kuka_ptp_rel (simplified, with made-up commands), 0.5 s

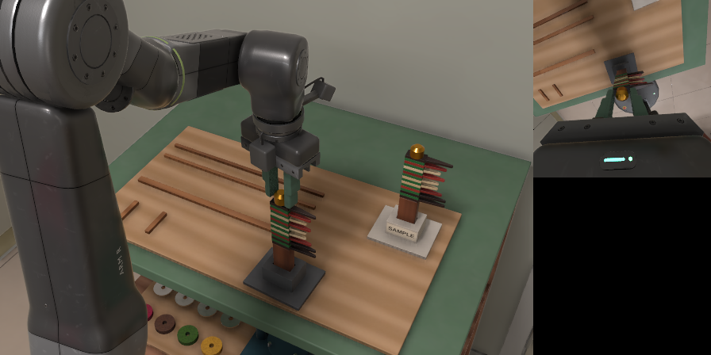R joints 3 21 93 0 66 -158, 470 -86 1033, 0 0 -100, -43 -90 0, 28. Torso joints 447. Base. Camera -165 -300 1655, 70 26 -66, 31 -95 -4

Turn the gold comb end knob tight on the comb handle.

PTP_REL {A1 -0.09, A2 -0.01, A3 0.05, A4 -0.08, A5 0.03, A6 -9.78}
GRIP(22.3)
